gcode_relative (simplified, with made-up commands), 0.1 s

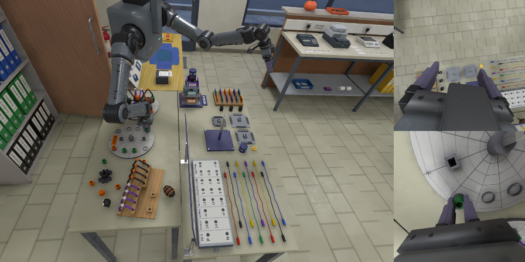R 80 -216 35, 0 0 -100, -99 -17 0, 22. L 775 92 521, 50 6 -87, 4 -100 -5, 94. Base. Camera 581 -1140 1133, -11 68 -73, 97 24 8

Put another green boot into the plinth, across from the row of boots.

T1 G91 G1 X0.1 Y0.0 Z-1.7 A0.0 B0.0 C0.0 S0.0
